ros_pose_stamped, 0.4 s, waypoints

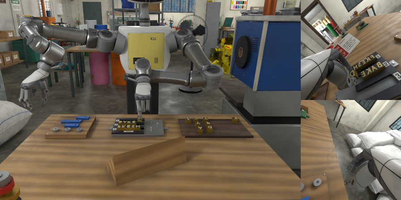R 525 -520 133, 0 0 -100, 61 -79 0, 29, tips 15 28 134, 25 73 135, 7 73 135, -11 44 72. L 547 -87 66, 15 -3 -99, -98 9 -15, 8, tips 16 -34 134, 17 -69 135, 7 -49 68, -11 -47 60. Base. Camera 1478 -184 478, -93 14 -34, 15 99 0
right_pose: {position: {x: 0.5252, y: -0.5203, z: 0.1325}, orientation: {x: -0.947, y: -0.321, z: -0.001, w: 0.002}}
right_gripper: {position: 0.0289}
right_thumb: {thumb_x: 0.0149, thumb_y: 0.0280, thumb_z: 0.1339}
right_index: {index_x: 0.0253, index_y: 0.0734, index_z: 0.1355}
right_middle: {middle_x: 0.0066, middle_y: 0.0729, middle_z: 0.1349}
right_ring: {ring_x: -0.0110, ring_y: 0.0435, ring_z: 0.0715}
left_pose: {position: {x: 0.5474, y: -0.0871, z: 0.0663}, orientation: {x: -0.671, y: 0.738, z: -0.060, w: 0.046}}
left_gripper: {position: 0.0084}
left_thumb: {thumb_x: 0.0159, thumb_y: -0.0343, thumb_z: 0.1340}
left_index: {index_x: 0.0170, index_y: -0.0692, index_z: 0.1351}
left_middle: {middle_x: 0.0072, middle_y: -0.0485, middle_z: 0.0679}
left_ring: {ring_x: -0.0108, ring_y: -0.0471, ring_z: 0.0600}
base: {forward: 0.0000, left: 0.0000, turn_left: 0.000}

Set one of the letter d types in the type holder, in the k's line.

right_pose: {position: {x: 0.5251, y: -0.5207, z: 0.1323}, orientation: {x: -0.947, y: -0.321, z: -0.001, w: 0.002}}
right_thumb: {thumb_x: 0.0143, thumb_y: 0.0276, thumb_z: 0.1339}
right_index: {index_x: 0.0255, index_y: 0.0730, index_z: 0.1355}
right_middle: {middle_x: 0.0069, middle_y: 0.0727, middle_z: 0.1352}
right_ring: {ring_x: -0.0110, ring_y: 0.0438, ring_z: 0.0715}
left_pose: {position: {x: 0.5473, y: -0.0872, z: 0.0583}, orientation: {x: -0.671, y: 0.738, z: -0.060, w: 0.046}}
left_gripper: {position: 0.0000}
left_thumb: {thumb_x: 0.0168, thumb_y: -0.0477, thumb_z: 0.1303}
left_index: {index_x: 0.0187, index_y: -0.0567, index_z: 0.1313}
left_middle: {middle_x: 0.0071, middle_y: -0.0481, middle_z: 0.0683}
left_ring: {ring_x: -0.0108, ring_y: -0.0465, ring_z: 0.0604}
base: {forward: -0.0003, left: 0.0001, turn_left: 0.000}
